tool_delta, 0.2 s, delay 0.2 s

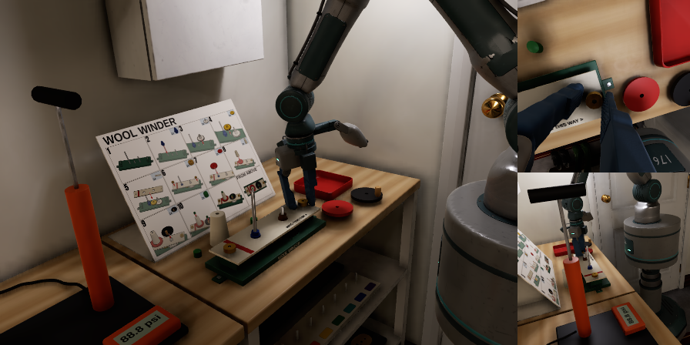R 96 457 949, 11 99 4, 95 -11 28, 34. Base. Camera 517, -2 37 93, 100 6 0

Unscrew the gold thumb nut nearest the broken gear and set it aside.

R488494499499486612500 B500500500
